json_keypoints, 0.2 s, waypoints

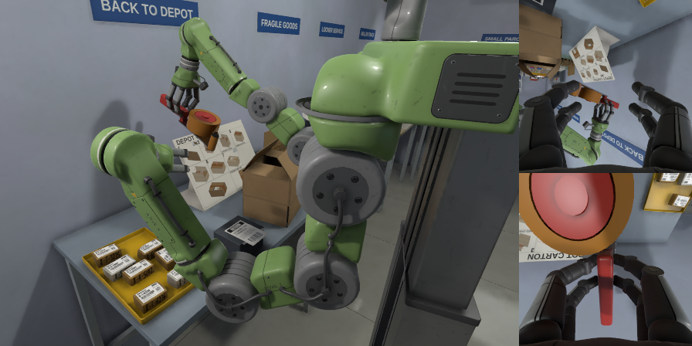R 676 -227 392, 31 -2 -95, 20 98 5, 15, tips 18 -15 146, 18 16 147, -18 16 146, -18 -15 146. L 517 68 337, 41 -80 -43, 89 46 0, 76, tips 19 46 147, 18 -46 147, -18 -46 147, -18 46 147. Base. Camera 50 591 614, 34 -84 -41, -92 -38 3
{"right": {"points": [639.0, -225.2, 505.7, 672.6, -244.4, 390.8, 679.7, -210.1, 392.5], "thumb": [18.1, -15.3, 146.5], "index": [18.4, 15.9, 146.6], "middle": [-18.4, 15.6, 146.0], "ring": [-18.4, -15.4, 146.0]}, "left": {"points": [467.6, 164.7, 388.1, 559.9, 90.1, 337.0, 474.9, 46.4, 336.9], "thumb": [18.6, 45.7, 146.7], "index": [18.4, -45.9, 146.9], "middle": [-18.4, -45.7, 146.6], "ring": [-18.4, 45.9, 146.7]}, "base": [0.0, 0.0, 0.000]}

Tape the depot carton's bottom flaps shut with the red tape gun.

{"right": {"points": [638.3, -226.0, 507.8, 672.6, -238.0, 392.9, 676.8, -217.4, 394.0], "thumb": [18.1, 14.8, 129.5], "index": [18.4, -26.0, 120.5], "middle": [-18.4, -23.3, 121.2], "ring": [-18.4, 23.6, 121.0]}, "left": {"points": [466.5, 164.2, 388.7, 558.8, 89.7, 337.6, 473.9, 45.9, 337.3], "thumb": [18.7, 45.1, 146.6], "index": [18.4, -45.6, 146.9], "middle": [-18.4, -45.9, 146.5], "ring": [-18.4, 45.8, 146.6]}, "base": [-19.1, -23.3, -0.104]}
